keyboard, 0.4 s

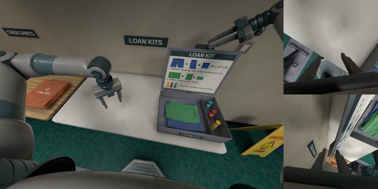R 433 242 629, -67 65 36, -16 35 -92, 37. L -174 468 340, -5 100 8, 86 0 51, 80. Base. Head 7 49. Camera 725, 0 75 66, 100 0 0

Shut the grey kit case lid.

R> a18 f13 s5 i1 x5
